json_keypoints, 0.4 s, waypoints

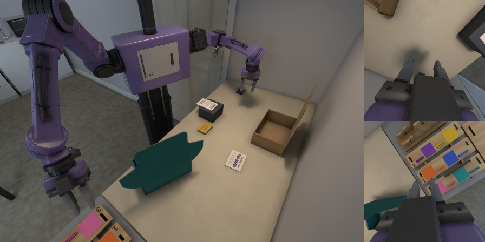R 565 -443 242, 48 0 -88, 0 -100 0, 30. L 266 476 151, 0 -1 -100, -67 -74 1, 53. Base. Camera 877 -267 725, -67 32 -68, 48 88 -6
{"right": {"points": [508.0, -442.8, 347.2, 565.3, -417.8, 241.8, 565.1, -467.5, 241.6]}, "left": {"points": [266.0, 476.7, 270.8, 241.2, 448.2, 151.1, 290.2, 502.9, 150.4]}, "base": [0.0, 0.0, 0.000]}

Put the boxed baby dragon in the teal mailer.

{"right": {"points": [508.1, -442.6, 347.2, 565.4, -417.7, 241.8, 565.1, -467.4, 241.7]}, "left": {"points": [197.5, 563.4, 234.5, 164.4, 543.0, 114.6, 230.2, 583.9, 114.5]}}
